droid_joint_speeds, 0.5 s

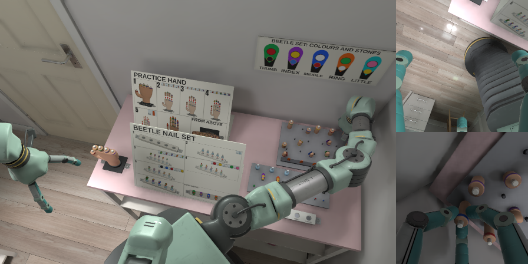R joints 102 111 -119 52 -110 73 56, 51 -869 48, 0 -23 -97, 68 72 -17, 13, tips 0 -14 146, 13 7 146, -14 7 146. L joints 121 26 -90 96 -104 125 -62, 442 99 397, 0 0 -100, 0 -100 0, 142, tips 0 82 147, 71 -41 147, -71 -41 147. Torso joints 369. Base. Camera -84 -89 1149, 43 -25 -87, -63 -77 -8

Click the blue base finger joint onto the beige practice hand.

[-0.37, 0.13, 0.56, 0.45, -0.25, 0.29, 0.13, 1.00, 0.000, 0.000, 0.000, 0.000, 0.000, 0.000, 0.000, 0.000, 0.000, 0.00, 0.00, 0.00, 0.00, 0.00, 0.00, 0.00, 0.00, 0.000, 0.000, 0.000, 0.000, 0.000, 0.000, 0.000, 0.000, 0.000, 0.001, 0.000, 0.000, 0.000]
